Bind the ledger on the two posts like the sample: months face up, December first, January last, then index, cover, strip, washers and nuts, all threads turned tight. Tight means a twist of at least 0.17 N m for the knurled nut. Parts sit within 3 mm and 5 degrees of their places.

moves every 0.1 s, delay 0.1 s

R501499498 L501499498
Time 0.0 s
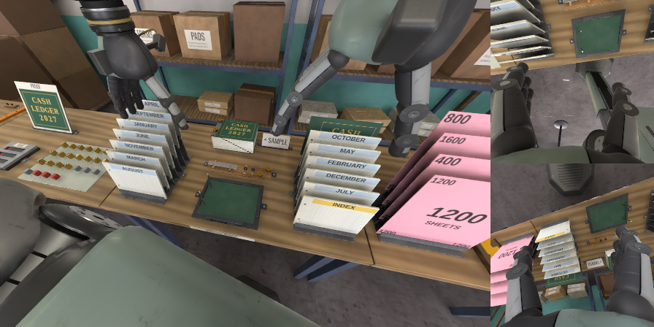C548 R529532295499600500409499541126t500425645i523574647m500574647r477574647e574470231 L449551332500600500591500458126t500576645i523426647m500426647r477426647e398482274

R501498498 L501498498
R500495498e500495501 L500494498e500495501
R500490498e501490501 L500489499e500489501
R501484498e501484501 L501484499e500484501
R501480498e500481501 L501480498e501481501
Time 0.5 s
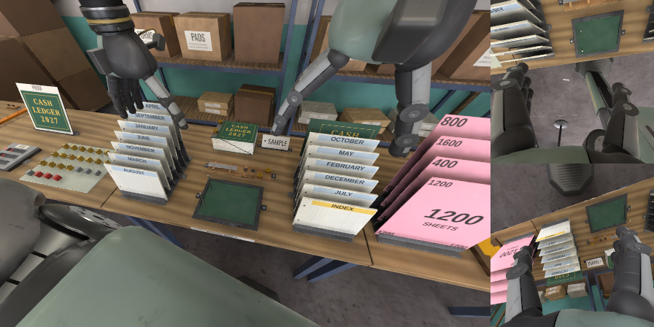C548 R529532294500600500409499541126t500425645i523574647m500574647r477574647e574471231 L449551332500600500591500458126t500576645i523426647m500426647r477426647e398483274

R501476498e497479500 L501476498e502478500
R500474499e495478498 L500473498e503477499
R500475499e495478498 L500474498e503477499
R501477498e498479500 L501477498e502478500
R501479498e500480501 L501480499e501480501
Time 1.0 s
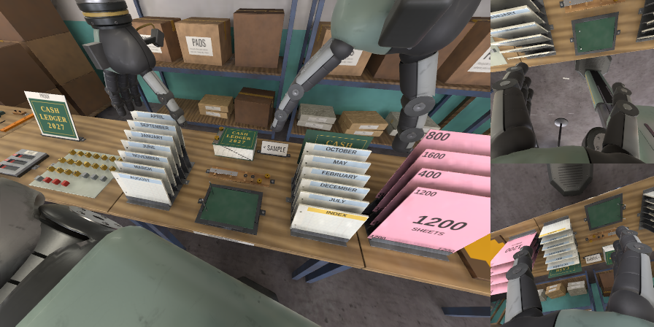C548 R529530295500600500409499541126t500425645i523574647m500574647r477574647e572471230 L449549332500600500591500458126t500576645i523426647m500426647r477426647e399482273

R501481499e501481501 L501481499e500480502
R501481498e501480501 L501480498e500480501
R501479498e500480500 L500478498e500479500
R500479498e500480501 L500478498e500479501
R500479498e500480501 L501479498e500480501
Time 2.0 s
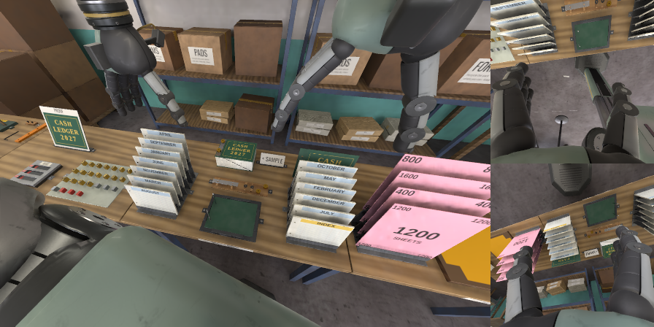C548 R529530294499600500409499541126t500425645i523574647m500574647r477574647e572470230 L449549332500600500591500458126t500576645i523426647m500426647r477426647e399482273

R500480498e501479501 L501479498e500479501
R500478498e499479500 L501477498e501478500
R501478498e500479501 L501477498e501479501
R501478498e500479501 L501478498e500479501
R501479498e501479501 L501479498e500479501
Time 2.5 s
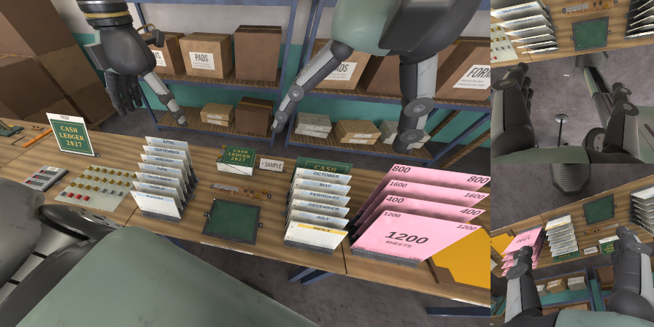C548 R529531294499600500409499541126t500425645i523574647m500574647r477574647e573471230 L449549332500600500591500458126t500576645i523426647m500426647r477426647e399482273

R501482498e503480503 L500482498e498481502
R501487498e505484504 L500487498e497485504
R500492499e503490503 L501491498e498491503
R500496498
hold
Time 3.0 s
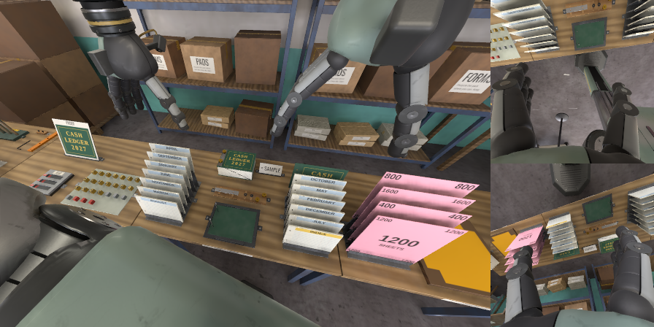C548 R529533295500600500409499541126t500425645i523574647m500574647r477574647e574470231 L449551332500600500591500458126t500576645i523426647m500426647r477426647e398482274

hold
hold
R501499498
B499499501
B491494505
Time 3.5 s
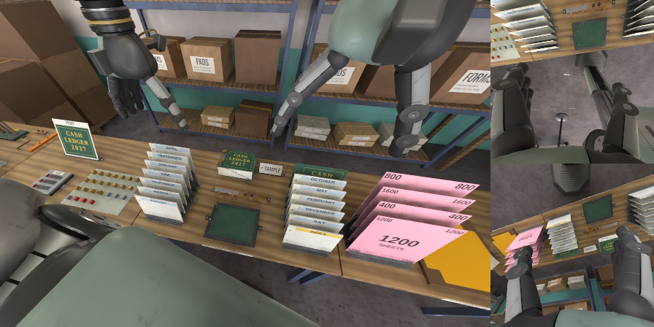C548 R529532294500600500409499541126t500425645i523574647m500574647r477574647e574470231 L449551332500600500591500458126t500576645i523426647m500426647r477426647e398482274

B478487511
B468481516
B467480517
B475485513
hold
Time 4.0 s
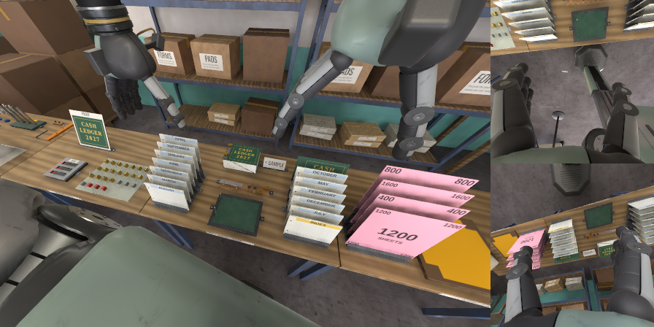C548 R529532293500600501409499541126t500425645i523574647m500574647r477574647e575470232 L449550330500600500591500458126t500576645i523426647m500426647r477426647e398482276

hold
hold
hold
hold
L499495487
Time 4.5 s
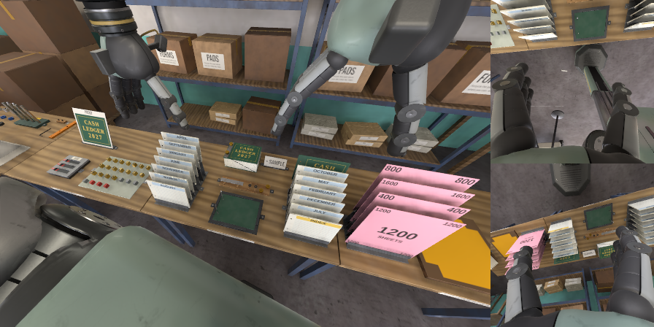C549 R529533295499600499409500541126t500425645i523574647m500574647r477574647e574470228 L449552332500600498591499458126t500576645i523426647m500426647r477426647e398482271

hold
hold
hold
hold
R501501506 L501501505
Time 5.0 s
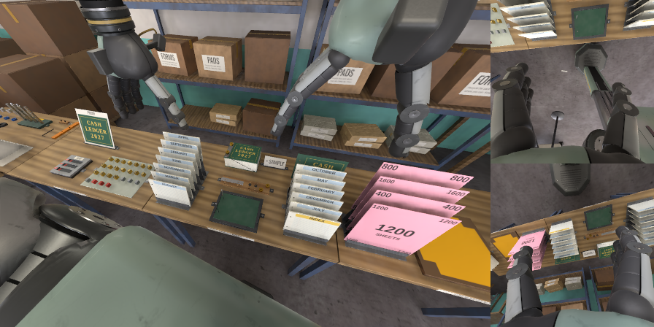C548 R529532295499600501409499541126t500425645i523574647m500574647r477574647e574470233 L449550332500600500591500458126t500576645i523426647m500426647r477426647e398482276

R500499500 Lt500505497i500495497m500495497r500495497
L500498495t500515491i500485492m500485492r500485492
Lt500523484i500478487m500478487r500478487
Lt500523482i500477485m500477485r500477485
Li500484488m500484488r500484488
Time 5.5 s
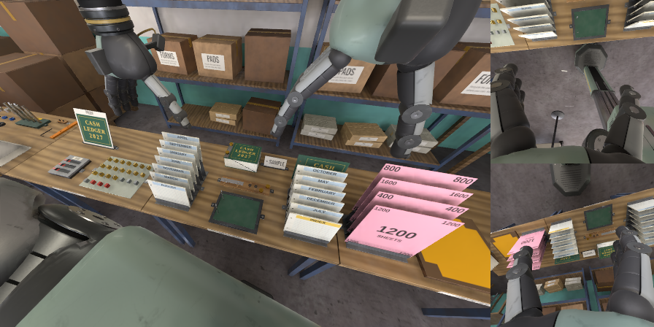C548 R529532294500600500409499541126t500425645i523574647m500574647r477574647e574470231 L449551331500600500591500458126t500590636i523410638m500410638r477410638e398482274

hold
hold
hold
hold
Rt500494497i500506497m500506497r500506497
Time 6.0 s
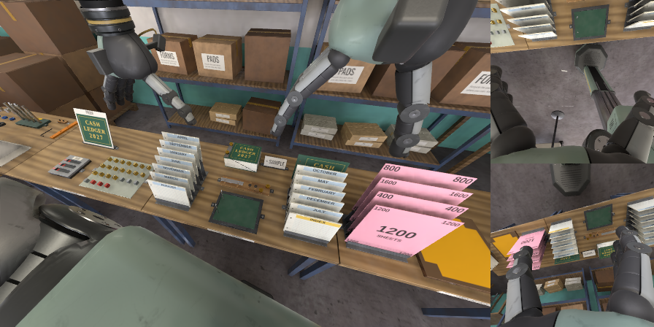C548 R529532294500600500409500541126t500425645i523574647m500574647r477574647e574470231 L449551331500600499591500458126t500602625i523400630m500400630r477400630e398482273

Rt500485491i500516492m500516492r500516492
Rt500477484i500524486m500524486r500524486
R501500499t500477482i500523485m500523485r500523485
Ri500516488m500516488r500516488
Ri500508493m500508493r500508493
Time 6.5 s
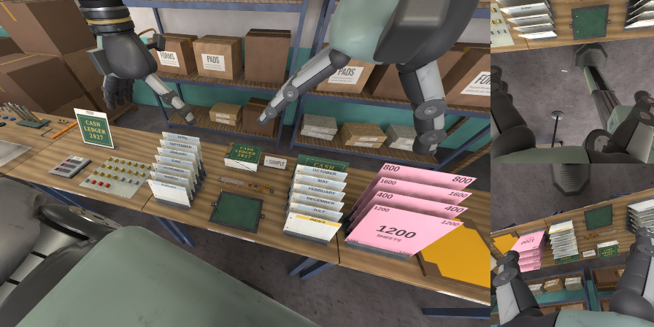C548 R529532294500600500409499541126t500404631i523597633m500597633r477597633e574470231 L449551331500600500591500458126t500602625i523400630m500400630r477400630e398482274

hold
hold
hold
L500499499501499499500
L498499501501498498500
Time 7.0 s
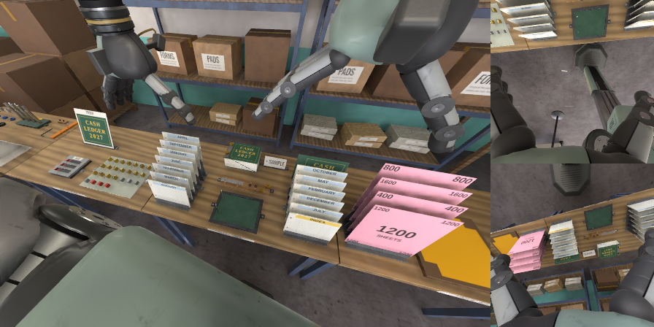C548 R529532294500600500409499541126t500398625i523602629m500602629r477602629e574470231 L449551331500600500591500459126t500602625i523400630m500400630r477400630e398482274

L495500503501495497500
L493500506502492495500
L491501509502490493500e483513499
L489502510502488491500e480517498
L487504512501486489500e476522499
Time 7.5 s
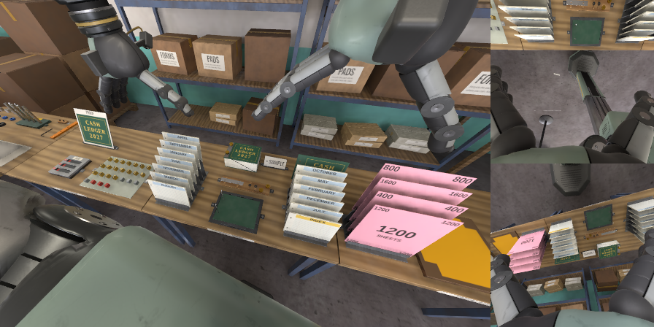C548 R529532294499600500409499541126t500398625i523602629m500602629r477602629e574470231 L445551335510599503595492471126t500602625i523400630m500400630r477400630e392487274

L487506514501485488500e474526501
L487509517501484487500e473531503
L489512518499482486500e473536505
L491516520498481484500e474540508
L495519522497481484500
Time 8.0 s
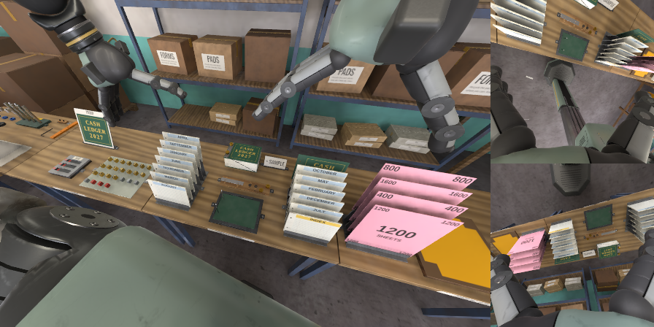C548 R529532294499600500409499541126t500398625i523602629m500602629r477602629e575470231 L439557345533594509594467502126t500602625i523400630m500400630r477400630e378503275

L500522522495482484500
L506524523493483484500
L514526524492484484500e489549523
L522528524490484485500e494550528
L530528524489486486500e500547531
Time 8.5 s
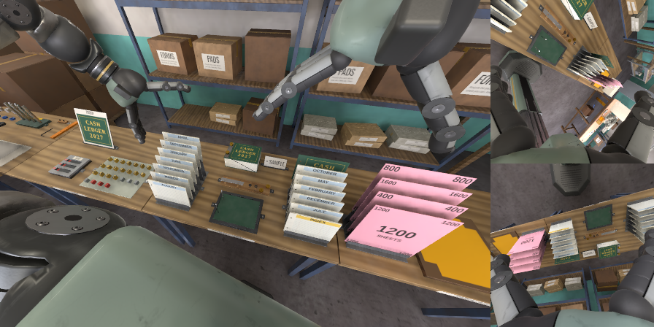C548 R529532294500600500409499541126t500398625i523602629m500602629r477602629e575470231 L442570359557581513573443537126t500602625i523400630m500400630r477400630e368528284

L538527523488488487500e506544535
L545525521488489489500e513539537
L551521518488491491500e518534537
L556520515488492492500e522529538
L559515512489493494500e526522539
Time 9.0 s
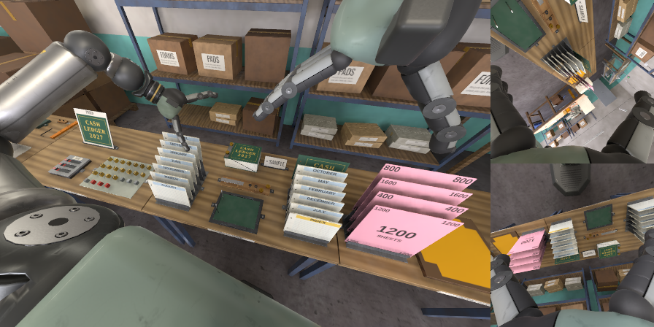C548 R529533294500600500409500541126t500398625i523602629m500602629r477602629e575470231 L466585371571570508550442564126t500602625i523400630m500400630r477400630e373552303

L560513507489495497500e531516538
L560509504490496498500e533509537
L558507501492496500500e534505533
L556506499493496501500e535501531
L551504497495497502500e534498527
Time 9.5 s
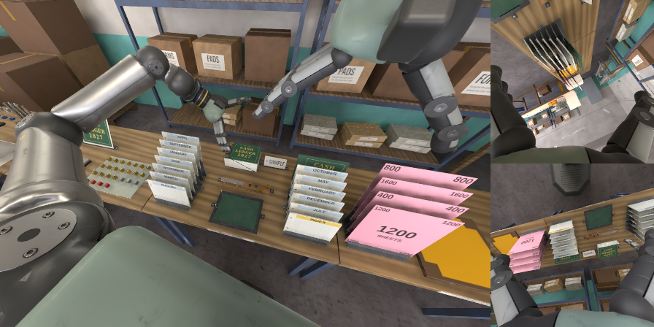C548 R529532294500600500409499541126t500398625i523602629m500602629r477602629e574470230 L498591375574568501541454579126t500602625i523400630m500400630r477400630e390559323

L547502495496497503500e534495525
L542502494497497503500e531493521
L536501494498497503500e527492515
L530500494499497503500e524491514
L525499495499498502500e521493511
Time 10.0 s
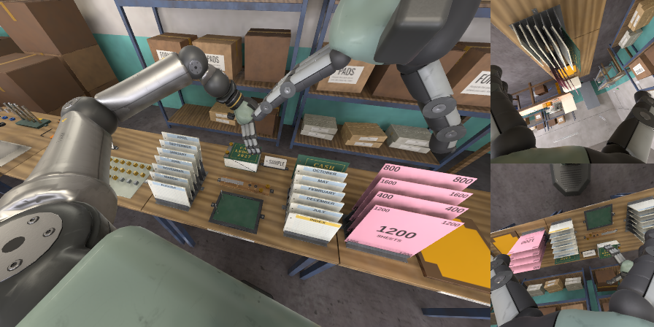C548 R529532294500600500409500541126t500398625i523602629m500602629r477602629e574470230 L521593373570571500539462584126t500602625i523400630m500400630r477400630e406556335

L519500495500499502500e517494508
L513500496500499502500e513495506
L507499497e507496503
hold
L501498498
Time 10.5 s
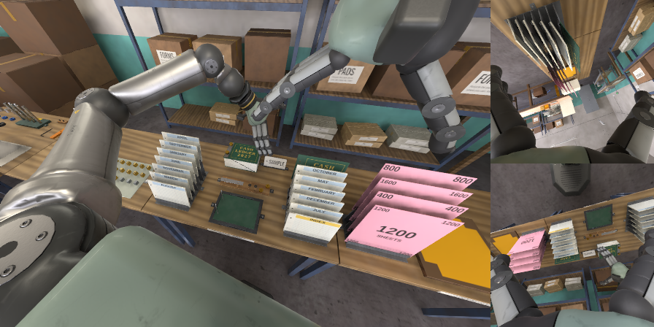C548 R529532294500600500409499541126t500398625i523602629m500602628r477602629e574470230 L528593372568573500538464585126t500602625i523400630m500400630r477400630e413553339

hold
hold
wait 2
L501499498
L501498496
hold
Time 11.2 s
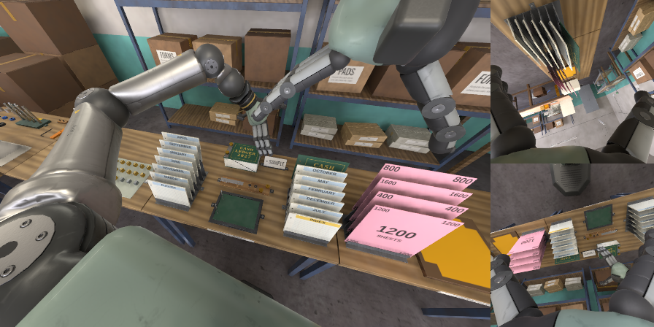C548 R529532294500600500409499541126t500398625i523602628m500602628r477602628e574470230 L529593371568573501538464585126t500602625i523400630m500400630r477400630e414552339

hold
Rt500501500 Li500501500m500501500r500501500
R500500498500497501500t500504504i500495503m500495503r500495503 Lt500496504i500505503m500505503r500505503
R498501498500494503500t500507507i500491505m500491505r500491505e504501499 Lt500493507i500508505m500508505r500508505
R496503497499490505500t500510509i500489507m500489507r500489507 Lt500490509i500509506m500509506r500509506
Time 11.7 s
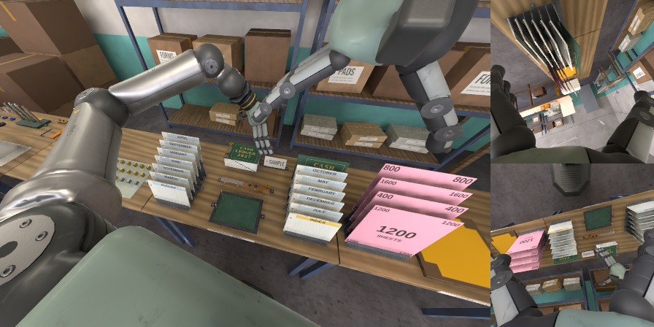C548 R528532294498600500408499538126t500399627i523600630m500600630r477600630e575470231 L529593371568573501538464585126t500601626i523403632m500403632r477403632e414552339

R494504496499487506500t500512510i500489507m500489507r500489507 Lt500488509i500511507m500511507r500511507
R493505497499484507500t500513510i500489508m500489508r500489508 Lt500487509i500511507m500511507r500511507
R493506497499483508500t500513509i500489507m500489507r500489507 Lt500487509i500510507m500510507r500510507
R492505497498483508500t500514508i500489507m500489507r500489507 Lt500490507i500510507m500510507r500510507
R492505497498483508500t500514507i500489507m500489507r500489507 Lt500491506i500511506m500511506r500511506
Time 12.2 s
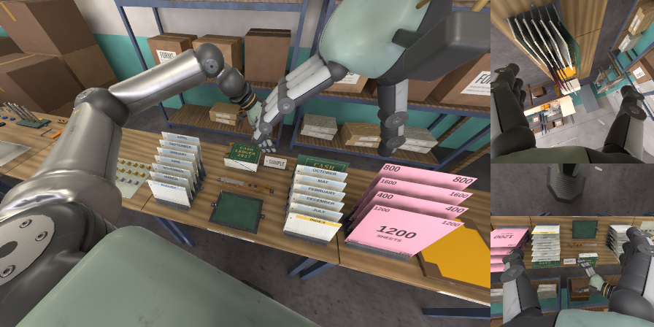C548 R524535293487599496401488512126t500415639i523584641m500584641r477584641e582473233 L529593371568573501538464585126t500586639i523417641m500417641r477417641e414552339

R492505497499483508500t500512505i500489505m500489505r500489505 Lt500490505i500512504m500512504r500512504
R492505496499483508500i500488503m500488503r500488503 Lt500490504i500512502m500512502r500512502
R492505496498483508500t500505501i500488501m500488501r500488501 Lt500491503i500510501m500510501r500510501
R493506497499483508500t500503500i500490500m500490500r500490500 Lt500494501i500510500m500510500r500510500
R493506498500484509500t500503500i500490500m500490500r500490500 Lt500495500i500510500m500510500r500510500
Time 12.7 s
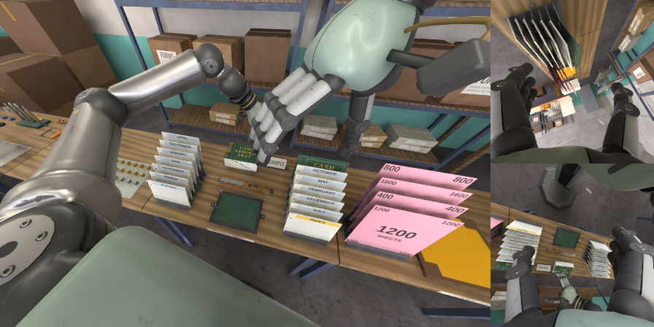C548 R519538292476596486406473481120t500428645i523566647m500566647r477566647e588477239 L529593371568573501538464585121t500573645i523434647m500434647r477434647e413552339

R492506497501485509500t500506500i500490500m500490500r500490500 Lt500494500i500511500m500511500r500511500
R493507497502485510500t500508500i500489500m500489500r500489500e515512509 Lt500491500i500511500m500511500r500511500
R493508498503485511500t500511500i500489500m500489500r500489500e517514509 Lt500490500i500511500m500511500r500511500
R493508498503485512500t500510500i500488500m500488500r500488500e517516511 Lt500489500i500512500m500512500r500512500
R493508498503485512500t500510499i500488500m500488500r500488500e516516511 Lt500490500i500512500m500512500r500512500
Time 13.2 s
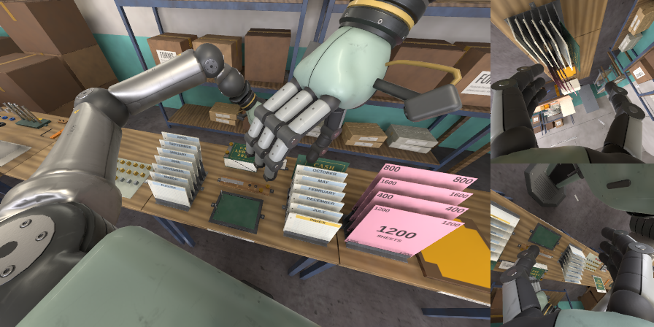C548 R515542292464591481422459454095t500438646i523551647m500551647r477551647e596484244 L529593371568573501538464585094t500562645i523450647m500450647r477450647e413552339

R492508498503485512500t500509499i500488500m500488500r500488500 Lt500490500i500512500m500512500r500512500
R492508498503486511500t500510499i500488500m500488500r500488500 Lt500490500i500512500m500512500r500512500
R492508498503486511500t500510500i500488500m500488500r500488500 Lt500489500i500512500m500512500r500512500
R492508498503485512500t500511500i500488500m500488500r500488500 Lt500488500i500512500m500512500r500512500
R493508498504486512500t500512500i500495500m500495500r500495500 Lt500488500i500512500m500512500r500512500
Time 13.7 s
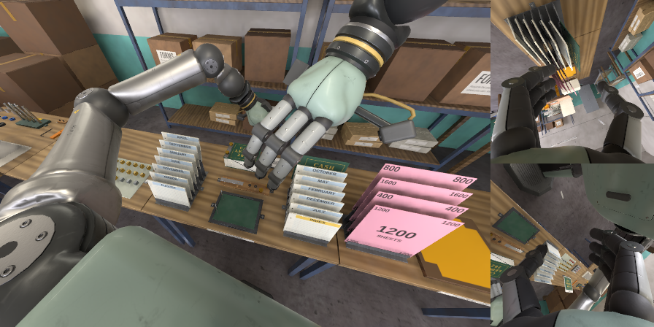C548 R510547292451583473448448432065t500451645i523534647m500534647r477534647e603492250 L529593371568573501538464585064t500549645i523467647m500467647r477467647e413552339

R494508498505487513500t500511500i500495500m500495500r500495500 Lt500489500i500512500m500512500r500512500
R494508498506488513500t500511500i500496500m500496500r500496500 Lt500490500i500506500m500506500r500505500
R494509499507489514500t500511500 Lt500489500i500506500m500506500r500506500
R494509499507490514500t500511500 Lt500488500
R494510499507490514500t500506499i500496499m500496499r500496499 Lt500487500
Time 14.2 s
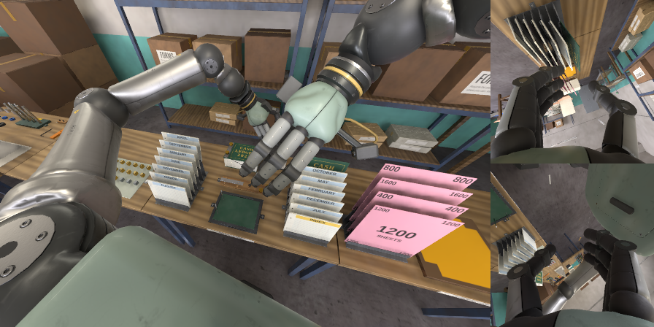C548 R506552292439573469479447418043t500466645i523526647m500526647r477526647e609501255 L528593371568573501538464585037t500534646i523480647m500480647r477480647e413552339

R494509499507490514500t500501500i500499500m500499500r500499500 Lt500487500
R493510499507489514500t500502500i500501500m500501500r500501500 Lt500493498i500504499m500504499r500504499
R494509500508490514500t500505499i500499500m500499500r500499500e505515507 Lt500498500i500500499m500500499r500500499
R494509499508490514500t500512497i500495499m500495499r500495499 Lt500497500i500499500m500499500r500499500
R494510499508491514500t500502500i500501500m500501500r500501500 Lt500498500i500498500m500498500r500498500
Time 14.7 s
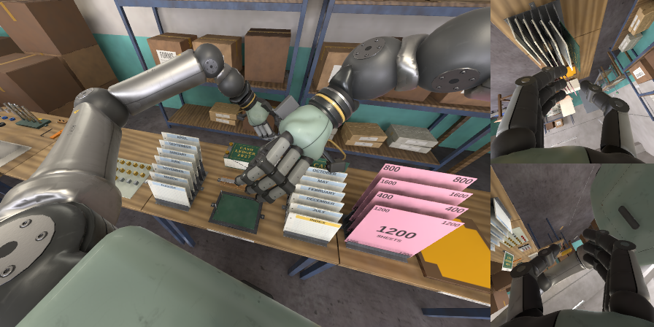C548 R502557293428561465509458410035t500472645i523525647m500525647r477525647e613511258 L528593371568573501538464585021t500522645i523483646m500483646r477483646e413552338

R495511499509492514500r500502500
R496511500510494515500
R497512501511495515500
R497512500511496515500
R497511500510496515500
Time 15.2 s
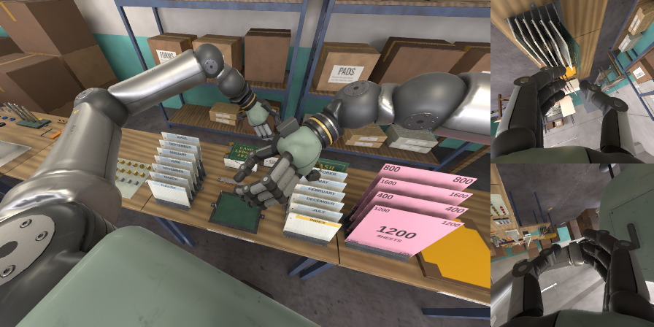C548 R499563294419546465530480406035t500473645i523526646m500526646r477525646e617521261 L528593371568573501538464585021t500521645i523482646m500482646r477482646e413552338

R496512501511496515500
R496512501511496514500e502517505
R496512501511496514500e502517505 L502501497500499501500
R497512501511497514500e502520505 L505503495500498502500
R498514501512499514500e503522503 L510507492501498503500
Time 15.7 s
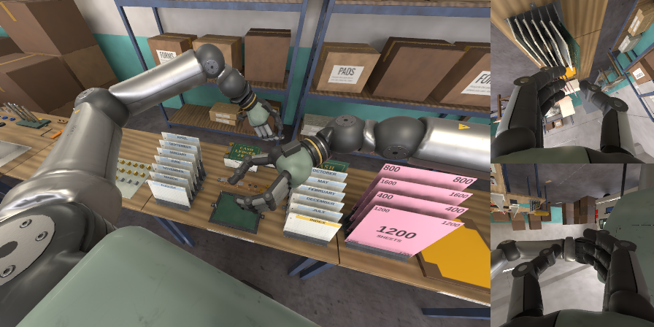C548 R497570295411530466539509408035t500473645i523526646m500526646r477526646e620532263 L529593370567574501538464585021t500521645i523482646m500482646r477482646e414552339

R499515501513500514500e503521502 L513510489501498504500
R501515501513501514500 L515511488501497505500
R501516501513502513500 L515511488501496505500
R500517501513503513500 L515512487501496505500
R499517502513503513500 L515512488501497505500
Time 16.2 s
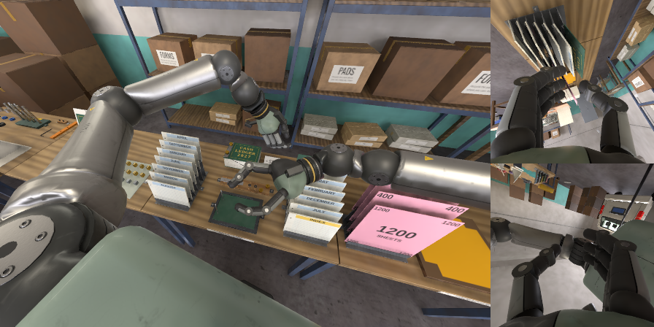C548 R496578297405514472532540414035t500473645i523526646m500526646r477526646e621543264 L536599365561579506536466587021t500521645i523482646m500482646r477482646e420553341

R500516502513503513500 L515512488501497505500
R500517502513503513500 L515512488501496505500
R500518501513504512500 L514512488501496505500
R501519501514505511500 L514512488501497505500
R502520501514507510500 L515512488501497506500
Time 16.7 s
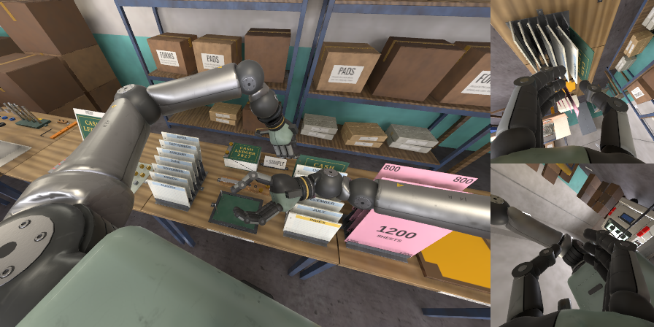C548 R496588299402497479514566426035t500473645i523526646m500526646r477526646e622556264 L544606360553584510534468589021t500521645i523482646m500482646r477482646e432553344

R503522501514509510500e500523496 L515513487501496506500
R504521501514509510500 L515512487501496505500
R503522500514509509500 L515512488501497505500
R502523500514509509500 L515512488501497505500e529493500
R502522501514509509500 L514512489501497505500e527489499
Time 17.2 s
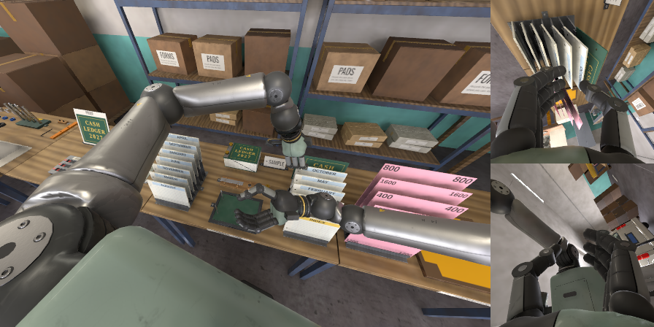C548 R497600301402483492490584446035t500473645i523526646m500526646r477526646e621570262 L552614354543589515531470590021t500521645i523482646m500482646r477482646e446553345

R503523500513510508500 L513512489501496505500e527491498
R503522500512510506500 L512512489500496505500e527493497
R502514499508507503500 L508507492e519493497
Le506498499
hold
